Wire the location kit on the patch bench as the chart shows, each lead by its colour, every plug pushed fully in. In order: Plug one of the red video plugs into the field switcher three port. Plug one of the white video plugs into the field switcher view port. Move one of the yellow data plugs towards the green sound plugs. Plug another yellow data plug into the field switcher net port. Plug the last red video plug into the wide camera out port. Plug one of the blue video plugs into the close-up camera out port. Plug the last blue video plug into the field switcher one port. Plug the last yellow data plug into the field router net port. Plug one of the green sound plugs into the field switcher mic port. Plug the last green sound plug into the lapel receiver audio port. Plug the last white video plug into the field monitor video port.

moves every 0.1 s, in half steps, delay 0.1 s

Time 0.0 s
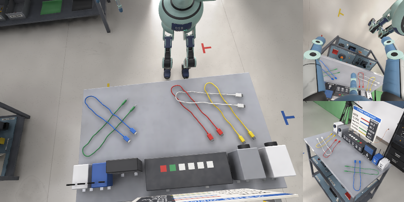C567 R439662458499600500600501499142t500418647i571541647m429541647e516604499

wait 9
R500498500500502500500t500501500i499500500m501500500
R503492495503510500500t500512500i490494500m510494500
R507484490505522496500
R513482478507534493500t500510499i491495499m509495499
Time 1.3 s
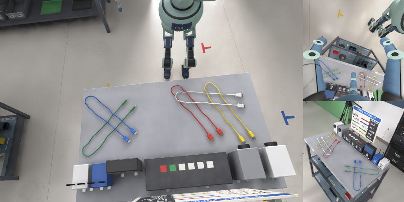C567 R440660457500600501600500490128t500428647i562536647m438536647e516605499

R521484464509544491500t500507499i491495499m509495499
R531490453510550490500t500506500i490495500m510495500
R537496448511552488500t500505500i490494500m510494500
R539498442509552487500t500506500i489494500m511494500
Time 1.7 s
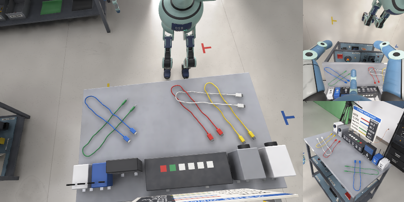C567 R447658448509599507589495455106t500436647i552530647m448530647e511608494

R540500437505552486500t500507500i490494500m510494500
R543504437503552485500t500508500i490494500m510494500
R545506437503552485500t500508500i490494496m510494496
R545506434502552484500t500509500i490494492m510494492
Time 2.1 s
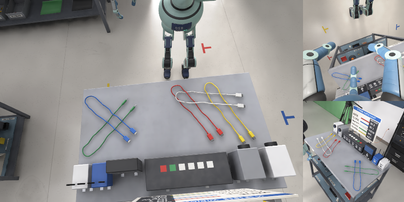C567 R456659434521598505565490424081t500445646i539523646m461523646e508612488

R547508430500554483500t500509500i488493487m512493487
R547508430499554484500t500510498i490494490m510494490
R550510430498552486500t500512493i490494494m510494494
R551510428496554485500t500512489i492495498m508495498
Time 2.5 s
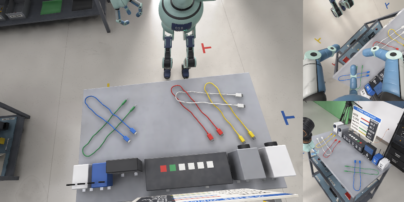C567 R468660419532595494529484405051t500458644i526515633m474515633e508614484

R552510427493554485500t500512489i495497499m505497499
R552510427492552487500t500510493i497498500m503498500
R553508430491548489500t500508497
R546504439491540491500t500506499i499500500
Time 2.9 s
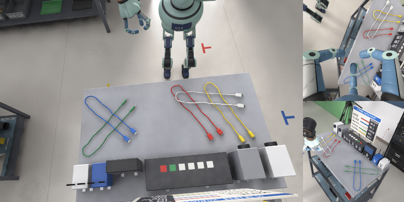C567 R479662403536590477489480403034t500472633i521511633m480512633e512612483

R534502453492530494500t500503500
R519500474495518497500t500498500i493496496m507496496
R506500492t500502500i500500499m500500499
Ri501501500m499501500
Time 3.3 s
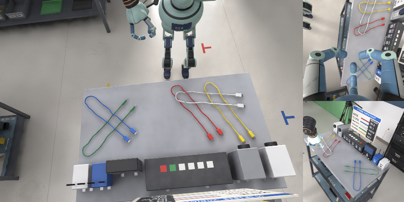C567 R484662396535589469475477406027t500474633i517510631m483509631e515611484

Ri503502502
hold
hold
Re500508500
R500498500e500516500
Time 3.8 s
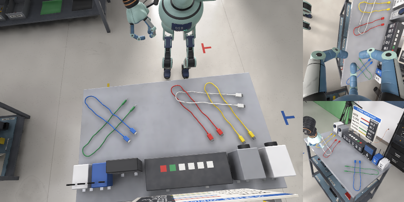C567 R484662396535588469475477406030t500477633i520512633m480511632e515612484

Re500522497
Re500526497
Re500532497
Re498536496
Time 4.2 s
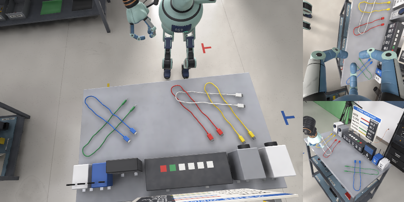C567 R484662396535588469475477406030t500477633i520512633m480511632e515617484

Re497540493
R498498499e496544492
Re497546490
Re495546489
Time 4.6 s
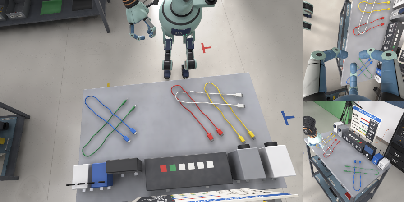C567 R484662396534589469475477406030t500477633i520512633m480511632e515626482

R500500500e495546489
Re494546488
Re492548487
Re490548486
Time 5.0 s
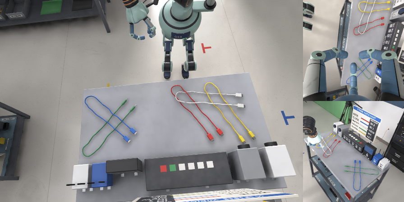C567 R484662396534589469475477406030t500477633i520512633m480511632e513636479

R500502500e489548485
Re487548483
Re486542485
Re489532487
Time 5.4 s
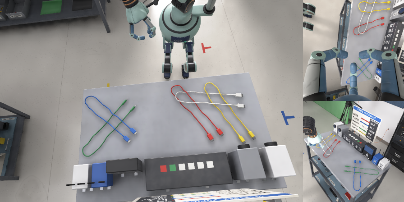C567 R484662396535589469475477406030t500477633i520512633m480511632e511646476

R500502500
Re493514495
hold
hold
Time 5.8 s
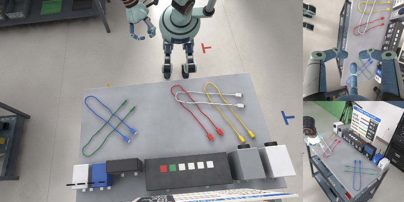C567 R484662396535588469475477406030t500477633i520512633m480511632e510650475

hold
hold
B501499500
B508497502
B520493506
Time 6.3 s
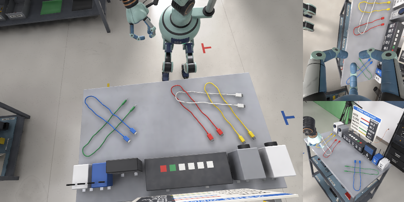C567 R484662396535588469475477406030t500477633i520512633m480511632e509650473

B533488510
R497504493 B544483513
B551480515
B556479516
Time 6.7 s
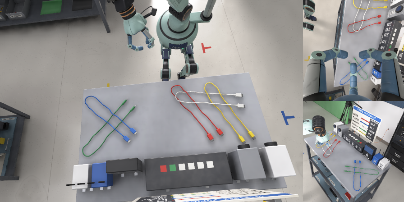C567 R481662376536588470478477405030t500477633i520512633m480511632e504650455

B558478517
B557479517
B554480516
B547482513
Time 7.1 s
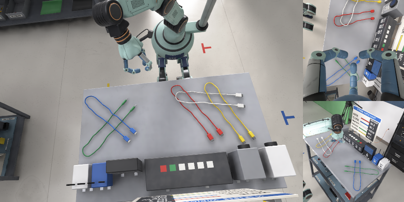C567 R479663348537588472483477404030t500477633i520512633m480511632e498650428

B537486511
R500498503 B526490508
B514495504
hold
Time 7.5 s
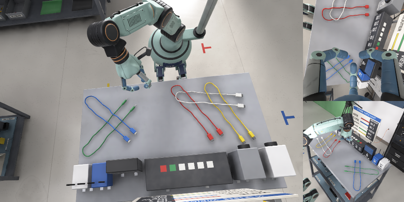C567 R479663333538589473486477404030t500477633i520512633m480511632e495650415

hold
hold
hold
hold
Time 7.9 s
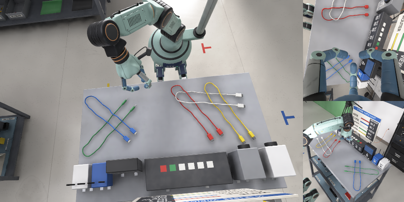C567 R479662334538588473486477404030t500477633i520512633m480511632e495650415

hold
R517502490497504500500
R535510478494510501500
R554528470494512501500
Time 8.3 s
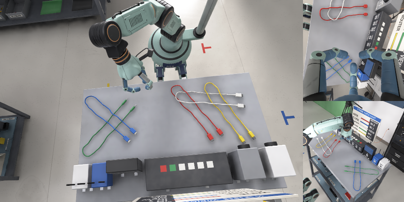C567 R482663332537588470482475405030t500477633i520512633m480511632e499648417

R564546462494512501500
R570558461496512502500
R573562464496512502500
R572564465494512501500
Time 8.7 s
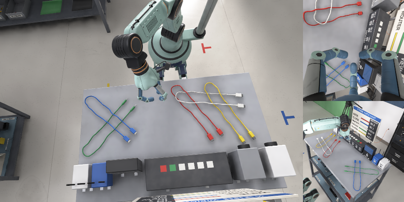C567 R497675324533587464474472407030t500477633i520512633m480511632e509643423

R573566466496512499500
R572566468497510500500
R571568470497510500500
R571568472498510499500
